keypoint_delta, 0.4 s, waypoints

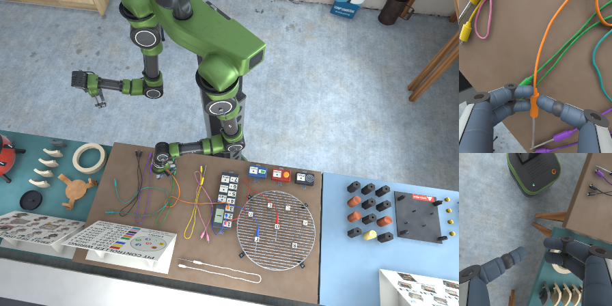R -708 1373 923, 16 97 -19, 24 -23 -94, 23, tips 0 -20 130, 12 20 131, -12 19 130. L -336 1503 560, 19 97 12, -76 22 -62, 4, tips 0 10 125, 12 -11 129, -12 -12 130. Base. Camera 2389, 0 91 41, 100 0 0

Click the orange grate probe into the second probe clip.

R500500500499501504502499495t500500500i500500500m500500500 L593453409542488527518485531t500494497i500507496m500508496 B500500500
